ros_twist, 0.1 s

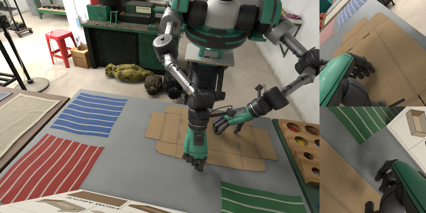R 668 -44 812, -24 -6 -97, 95 18 -25, 28, tips 16 17 107, 16 77 108, 6 44 75, -10 40 67, -21 39 60. L 510 79 820, 1 -1 -100, -2 100 -1, 62, tips 15 -8 124, 21 -86 126, 4 -85 125, -12 -86 122, -27 -88 110. Base. Camera 1060 -124 1357, -75 -12 -65, -19 98 5

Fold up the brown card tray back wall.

right_twist: {linear: {x: 0.002, y: 0.001, z: -0.012}, angular: {x: 0.00, y: 0.00, z: 0.00}}
right_gripper: {position: 0.028}
right_thumb: {thumb_x: 0.000, thumb_y: 0.000, thumb_z: 0.000}
right_index: {index_x: 0.000, index_y: 0.000, index_z: 0.000}
right_middle: {middle_x: 0.000, middle_y: 0.000, middle_z: 0.000}
right_ring: {ring_x: 0.000, ring_y: 0.000, ring_z: 0.000}
right_little: {little_x: 0.000, little_y: 0.000, little_z: 0.000}
left_twist: {linear: {x: 0.001, y: 0.000, z: -0.008}, angular: {x: 0.00, y: 0.00, z: 0.00}}
left_gripper: {position: 0.062}
left_thumb: {thumb_x: 0.000, thumb_y: 0.000, thumb_z: 0.000}
left_index: {index_x: 0.000, index_y: 0.000, index_z: 0.000}
left_middle: {middle_x: 0.000, middle_y: 0.000, middle_z: 0.000}
left_ring: {ring_x: 0.000, ring_y: 0.000, ring_z: 0.000}
left_little: {little_x: 0.000, little_y: 0.000, little_z: 0.000}
cmd_vel: {linear: {x: 0.000, y: 0.000}, angular: {z: 0.00}}
